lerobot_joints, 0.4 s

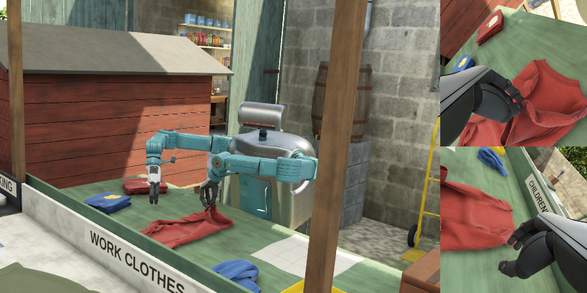R joints 111 41 -91 89 97 -56 -4, 621 -140 109, 0 0 -100, 63 77 0, 34, tips 15 22 124, 22 71 125, 4 72 125. L joints 117 27 -97 109 106 -58 -12, 448 13 91, -1 16 -99, 0 99 16, 0, tips 17 -44 122, 25 -56 125, 5 -53 123. Torso joints 167. Base. Camera 1670 1305 718, -68 -70 -20, -72 69 6
{"right_j1.pos": 111.3, "right_j2.pos": 40.9, "right_j3.pos": -91.3, "right_j4.pos": 88.6, "right_j5.pos": 96.9, "right_j6.pos": -56.0, "right_j7.pos": -3.7, "right_grip.pos": 36, "right_thumb_x.pos": 15.1, "right_thumb_y.pos": 22.3, "right_thumb_z.pos": 124.3, "right_index_x.pos": 21.5, "right_index_y.pos": 71.2, "right_index_z.pos": 125.4, "right_middle_x.pos": 4.0, "right_middle_y.pos": 71.6, "right_middle_z.pos": 125.3, "left_j1.pos": 117.2, "left_j2.pos": 27.4, "left_j3.pos": -96.9, "left_j4.pos": 108.6, "left_j5.pos": 105.5, "left_j6.pos": -58.2, "left_j7.pos": -11.7, "left_grip.pos": 0, "left_thumb_x.pos": 17.4, "left_thumb_y.pos": -44.2, "left_thumb_z.pos": 121.9, "left_index_x.pos": 24.6, "left_index_y.pos": -55.5, "left_index_z.pos": 124.9, "left_middle_x.pos": 4.6, "left_middle_y.pos": -52.7, "left_middle_z.pos": 123.1, "t1.pos": 167.2, "forward.pos": 0.0, "left.pos": 0.0, "turn_left.pos": 0.0}

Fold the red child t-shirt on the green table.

{"right_j1.pos": 112.2, "right_j2.pos": 35.4, "right_j3.pos": -94.5, "right_j4.pos": 80.6, "right_j5.pos": 94.0, "right_j6.pos": -53.6, "right_j7.pos": 2.7, "right_grip.pos": 36, "right_thumb_x.pos": 15.3, "right_thumb_y.pos": 22.7, "right_thumb_z.pos": 124.4, "right_index_x.pos": 21.5, "right_index_y.pos": 72.0, "right_index_z.pos": 125.3, "right_middle_x.pos": 4.0, "right_middle_y.pos": 71.7, "right_middle_z.pos": 125.3, "left_j1.pos": 117.3, "left_j2.pos": 21.9, "left_j3.pos": -100.4, "left_j4.pos": 106.3, "left_j5.pos": 102.2, "left_j6.pos": -56.8, "left_j7.pos": -7.5, "left_grip.pos": 0, "left_thumb_x.pos": 18.5, "left_thumb_y.pos": -62.7, "left_thumb_z.pos": 113.1, "left_index_x.pos": 20.0, "left_index_y.pos": -39.8, "left_index_z.pos": 117.6, "left_middle_x.pos": 4.8, "left_middle_y.pos": -48.6, "left_middle_z.pos": 121.0, "t1.pos": 166.5, "forward.pos": 0.1, "left.pos": 0.0, "turn_left.pos": 0.0}
